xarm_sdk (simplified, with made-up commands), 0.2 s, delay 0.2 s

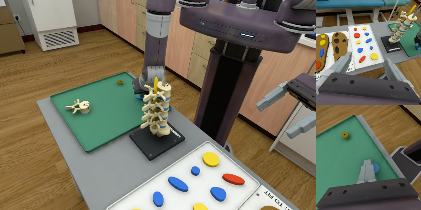R 326 -234 32, -37 -49 -79, -80 60 0, 0. L 401 244 216, 60 -46 -65, -64 -77 -5, 94. Base. Camera 876 191 532, -66 -41 -63, -57 82 6
right.set_servo_cartesian([325.7, -234.0, 31.6, 180.0, -38.0, -127.0])
right.set_gripper_position(0)
left.set_servo_cartesian([400.9, 243.7, 216.2, -175.9, -49.0, -42.6])
left.set_gripper_position(850)
base.move(0.0, 0.0, 0.0)

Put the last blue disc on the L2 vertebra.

right.set_servo_cartesian([326.2, -238.3, 34.1, 180.1, -38.1, -127.5])
left.set_servo_cartesian([401.0, 243.6, 216.2, -175.7, -49.0, -42.7])
base.move(0.0, -0.1, 0.0)
